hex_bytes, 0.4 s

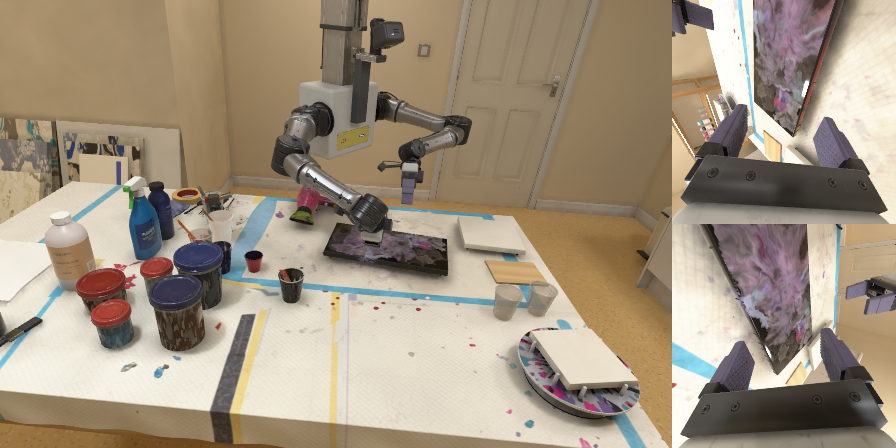R 152 576 1029, 26 68 68, 17 -73 67, 82. L 278 575 1288, -11 69 -72, 17 72 67, 82. Base. Camera 725, 3 48 88, 100 -5 0

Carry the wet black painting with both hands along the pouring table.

7CD520A1275E8397CB28D8ECA3AAB88957B27B728D800800800
